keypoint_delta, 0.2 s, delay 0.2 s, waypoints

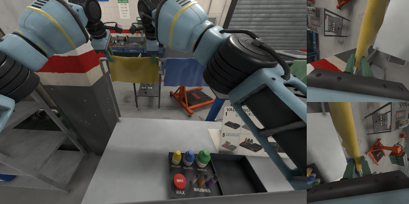R 3 146 551, 4 87 49, 4 -50 87, 19. L -220 145 564, 2 87 49, -4 49 -87, 19. Base. Camera 1455, 0 62 79, 100 0 0

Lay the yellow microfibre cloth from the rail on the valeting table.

R501497497499498506497502498 L500497497500497506500501498 B500500500
